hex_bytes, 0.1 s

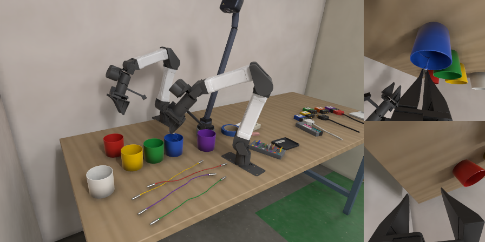R -314 460 1189, -31 88 -36, 45 -19 -87, 75. L -34 476 989, -61 78 15, -22 1 -97, 8. Camera 583, 1 39 92, 100 -2 0

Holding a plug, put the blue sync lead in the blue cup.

8008018008008008000008638148787EF8847FAFFF
